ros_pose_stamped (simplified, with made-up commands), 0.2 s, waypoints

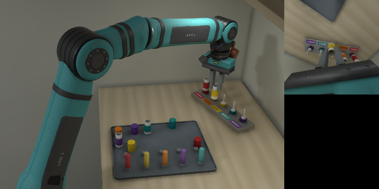R 615 560 137, -1 0 -100, -85 53 0, 21. Camera 486 -692 823, -10 86 -51, 99 12 0
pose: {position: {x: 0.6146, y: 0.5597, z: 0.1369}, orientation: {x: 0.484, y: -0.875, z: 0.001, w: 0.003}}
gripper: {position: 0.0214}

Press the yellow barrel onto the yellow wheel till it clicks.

pose: {position: {x: 0.6496, y: 0.5990, z: 0.1434}, orientation: {x: 0.497, y: -0.868, z: 0.003, w: 0.000}}
gripper: {position: 0.0163}
